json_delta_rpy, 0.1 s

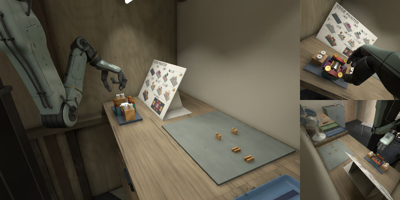R 257 396 1012, 3 1 -100, 97 22 3, 39, tips 19 27 148, 31 84 149, 8 85 150, -13 49 80. Base. Camera 383 -501 1277, 6 93 -37, 99 -9 -7

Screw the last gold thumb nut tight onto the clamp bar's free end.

{"done": true}
